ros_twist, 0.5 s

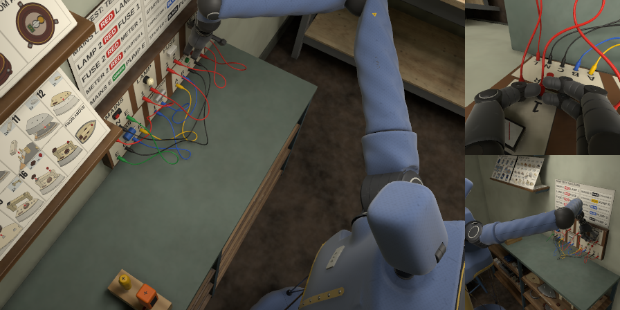R 814 -668 255, 30 -35 -89, 9 94 -34, 1, tips 0 -14 160, 15 9 160, -15 10 158. Base. Camera 353 367 1489, 12 -47 -87, -92 -37 7

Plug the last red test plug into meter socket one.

twist: {linear: {x: 0.013, y: 0.003, z: 0.007}, angular: {x: -0.02, y: -0.16, z: 0.05}}
gripper: {position: 0.000}
thumb: {thumb_x: 0.000, thumb_y: 0.009, thumb_z: -0.003}
index: {index_x: 0.000, index_y: -0.006, index_z: -0.002}
middle: {middle_x: 0.000, middle_y: -0.006, middle_z: -0.002}
cmd_vel: {linear: {x: 0.000, y: 0.000}, angular: {z: 0.000}}
